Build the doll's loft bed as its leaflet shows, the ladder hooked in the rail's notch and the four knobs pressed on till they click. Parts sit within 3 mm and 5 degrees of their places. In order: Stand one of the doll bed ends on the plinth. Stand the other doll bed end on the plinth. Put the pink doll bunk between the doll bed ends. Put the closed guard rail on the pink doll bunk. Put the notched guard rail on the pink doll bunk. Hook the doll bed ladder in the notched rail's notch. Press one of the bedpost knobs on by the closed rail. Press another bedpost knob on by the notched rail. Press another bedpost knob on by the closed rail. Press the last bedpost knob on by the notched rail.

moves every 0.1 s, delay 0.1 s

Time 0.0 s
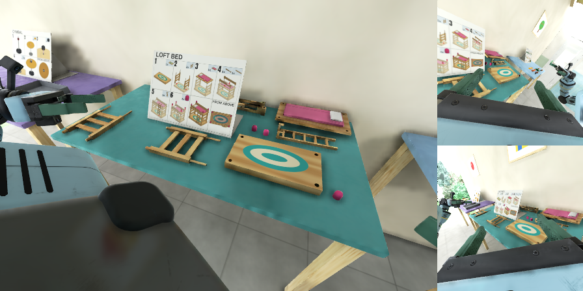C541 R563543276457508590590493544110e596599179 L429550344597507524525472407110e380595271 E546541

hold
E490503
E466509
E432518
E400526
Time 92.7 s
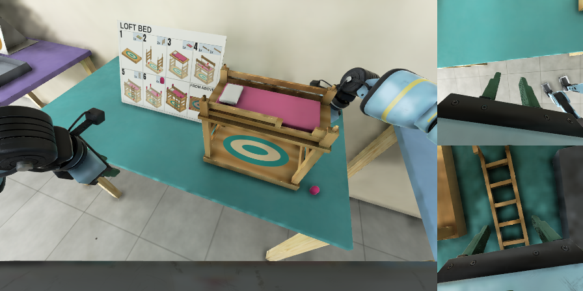C553 R580625365464593511529500596088e609555285 L430600305498594534575524439040e363555251 E500553

hold
R500500499500500500460
R500500499500500500460
R500500500500500500460
R500500500500500500460
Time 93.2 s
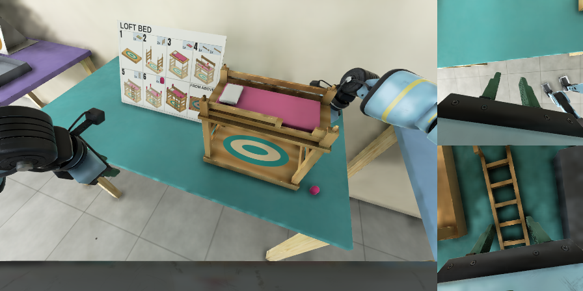C553 R579625365464593511529500596061e609555285 L430600305498594534575524439040e363555251 E500553

R500500500500500500490
R500500500500500500490
R500500500500500500490
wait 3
R500492500 L506495501500501498500
R500483500 L512489502501503495505
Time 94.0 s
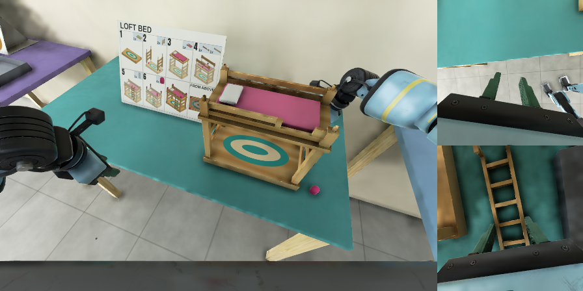C553 R579624365464593511529500596060e609555285 L431600305499594534575523438040e364555251 E500553

R500473500 L521481504502505492500
R499465499500500501500 L528474505503506490506
R499454499500499502500 L535467506503508487500
R499445498500499503500e508473497 L540464507503509485505
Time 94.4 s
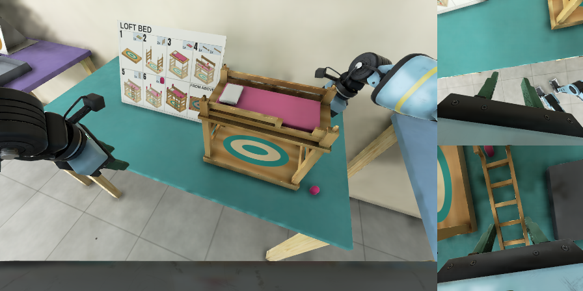C553 R579609365463592511529500596060e612548284 L442589307516592537572515433050e365554255 E500553

R498440498500499503500 L542461507503510484500
R497438498500499502500 L541461507503510484505
R497438497500499502500 L541461507504510484500e512496518
R498437498499499503500 L541461507504509484504e512496518
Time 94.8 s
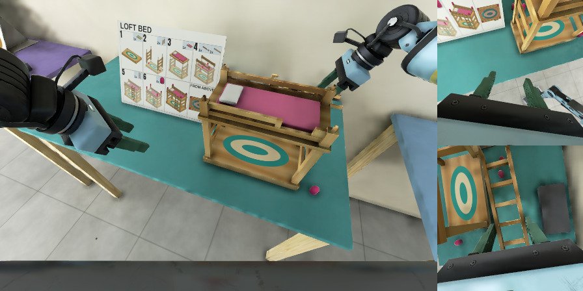C553 R578583364460591511528501596060e614536282 L460573311542583537564502423060e370552263 E500553

R498438498499499503500 L541460506504509484500
R497437498500499503500 L541460506503510484505
R495439495500498504500 L541460506503510485500
R492440492500498506500 L541459506504509485505
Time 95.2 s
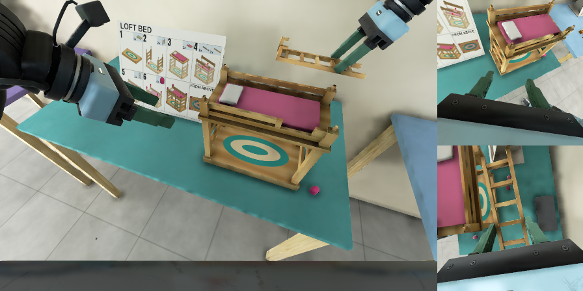C553 R577559363456589510527503596060e612528283 L476558313562571534553494416069e375552270 E500553

R485446486500497509500 L541459505504509484500
R478453479499495513500 L540459505504510484505
R471466472499493516500e514498488 L540460505503510484500
R467477468499493519500 L539460506503509484505
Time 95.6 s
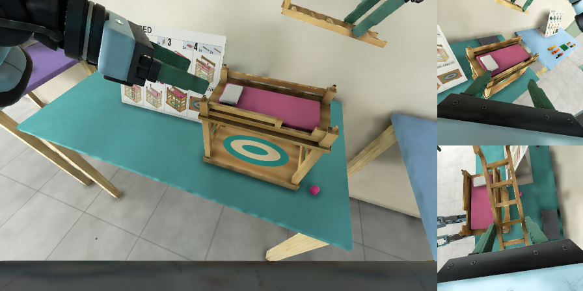C553 R568536354440580505518507598060e613521281 L495538316582551526537488408079e389553282 E500553

R466487465499493520500 L539460505504509484500
R465494464499492521500 L537460505504509485503
R464497463499492521500 L532466504503508487500
R464497463499493521500 L525473503502506489500
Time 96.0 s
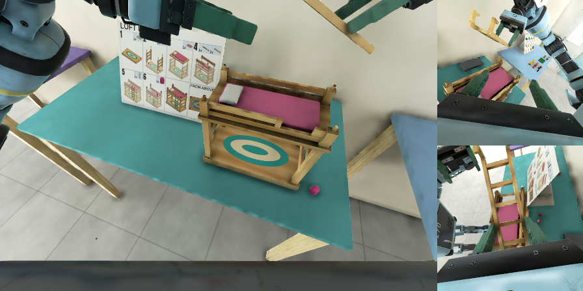C553 R553532339419559497505512599060e622529274 L511521318594531516522486403087e403553290 E500553

R465496464499493521500 L517481502501504492500
R468496466499492520500e511520490 L511488501501502495500
R473497471499493517500e508516492 L507493501501501497500
R478498477499495514500e505514495 L503497501
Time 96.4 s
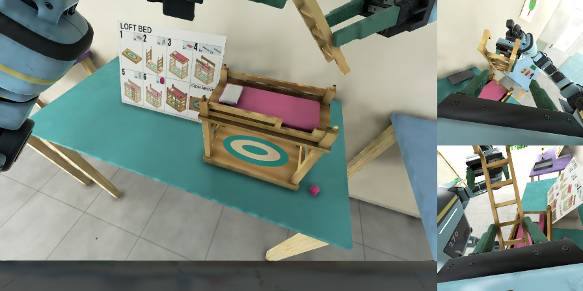C553 R539530325407534487491513599060e628537270 L516515319597523513516486402087e408553293 E500553

R485499484499497510500 L501499500
R490499489499498507500
R494499494500499504500
R497500497500499502500 L500500500
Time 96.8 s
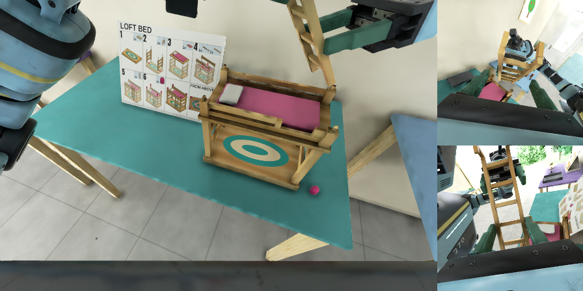C553 R534529320404524484486512598060e629541269 L517515319597522513516486402087e409553293 E500553

hold
hold
hold
L504502500502502499500
L509504499503503498500
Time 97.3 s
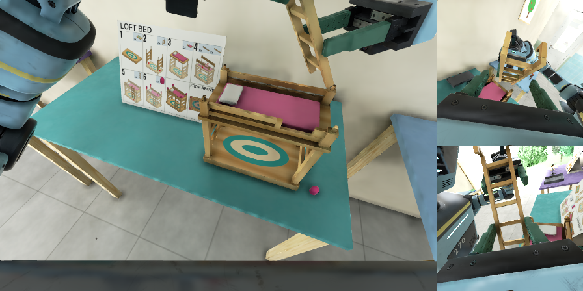C553 R534530319404523483486512598060e629541269 L517515319597522513516486402087e409553293 E500553

L514505500
L515504501501501500500
L514502500
L510502501
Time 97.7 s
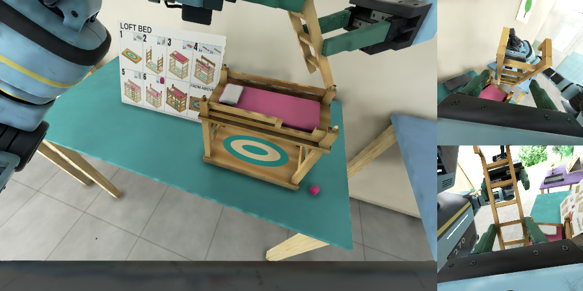C553 R534530319404523483486512598060e629541269 L522517319597520510513489401087e414555294 E500553

L506501501
L503501500
L502500500
hold
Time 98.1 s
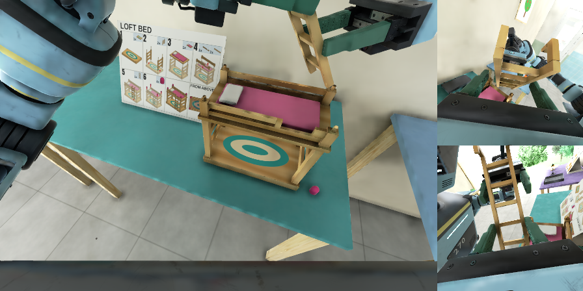C553 R534530319404523483486512598060e629541269 L525517319597520510513489401087e415555295 E500553

L500500500
hold
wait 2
L500501500500500500460
L500501500499500500460
